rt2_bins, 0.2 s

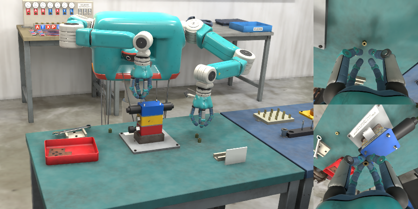R 481 -49 198, 0 -1 -100, 96 27 0, 7, tips 0 -10 122, 11 0 123, 0 11 123, -12 0 123. L 471 212 69, -2 2 -100, -98 17 2, 22, tips 0 18 123, 18 0 123, 0 -18 123, -18 0 123. Base. Camera 1977 -307 707, -92 20 -34, 19 98 5

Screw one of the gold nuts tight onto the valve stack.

0 128 128 128 128 128 128 255 128 128 128 128 128 128 128 128 128 128 128 128 128 129 124 128 127 147 210 128 128 128 128 128 128 128 128 128 128 128 128 128 128 128
